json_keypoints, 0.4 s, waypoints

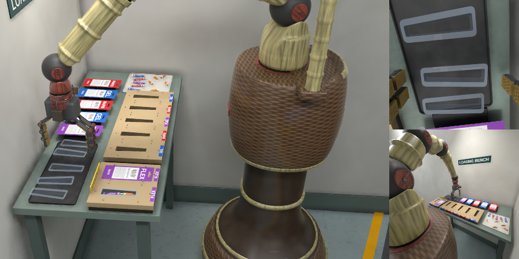R 716 235 33, -1 0 -100, 99 -14 -1, 132. Camera 339 1397 871, -1 -84 -54, -100 -1 3
{"arm": {"points": [716.9, 235.0, 153.5, 641.0, 245.6, 33.9, 791.4, 224.0, 33.1]}}

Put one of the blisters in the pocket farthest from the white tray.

{"arm": {"points": [716.7, 235.0, 143.2, 641.1, 245.5, 23.4, 791.6, 223.8, 23.0]}}
